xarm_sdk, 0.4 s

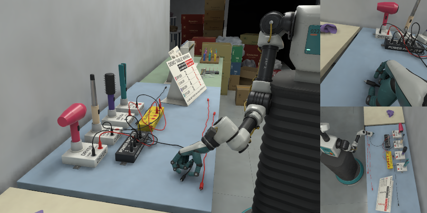R 541 -314 812, 48 5 -87, 11 -99 0, 14, tips 17 26 107, 18 68 108, 7 44 74, -10 41 66, -22 39 60. Base. Camera 1285 63 1379, -79 -51 -34, -54 84 0
arm.set_servo_cartesian([540.8, -314.4, 811.8, 180.0, -29.1, 6.4])
arm.set_gripper_position(128)
arm.move_thumb(17.4, 26.3, 106.5)
arm.move_index(17.6, 67.8, 107.8)
arm.move_middle(6.6, 43.8, 74.4)
arm.move_ring(-9.7, 40.5, 65.8)
arm.move_little(-21.7, 38.7, 59.8)
base.move(0.0, 0.0, 0.0)

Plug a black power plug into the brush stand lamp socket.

arm.set_servo_cartesian([541.3, -316.1, 805.3, 180.0, -29.2, 6.4])
arm.set_gripper_position(115)
arm.move_thumb(17.4, 28.3, 105.5)
arm.move_index(17.7, 66.8, 106.8)
arm.move_middle(6.6, 43.9, 74.6)
arm.move_ring(-9.7, 40.6, 65.8)
arm.move_little(-21.5, 38.6, 59.7)
base.move(-0.1, 0.0, 0.0)
